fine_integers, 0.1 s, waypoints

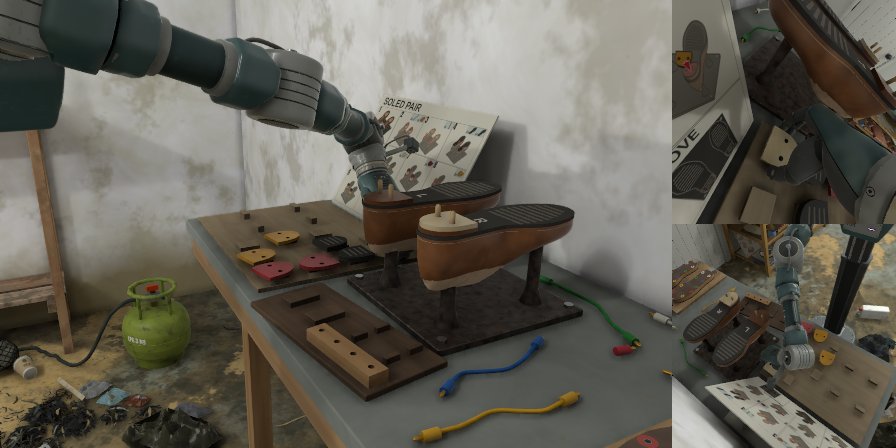R 626 -35 845, 0 0 -100, -9 -100 0, 56, tips 15 10 125, 24 81 125, 6 81 125, -10 40 64, -21 40 58. Base. Camera 51 -860 1226, 46 83 -32, 87 -49 0
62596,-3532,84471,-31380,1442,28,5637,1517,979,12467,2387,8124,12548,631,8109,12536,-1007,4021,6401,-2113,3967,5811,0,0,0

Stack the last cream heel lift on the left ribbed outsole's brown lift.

62542,-3515,84785,-31376,1440,30,4137,1581,1683,12458,2387,7624,12548,631,7809,12536,-1007,4021,6101,-2047,3910,5619,-1,-3,-3
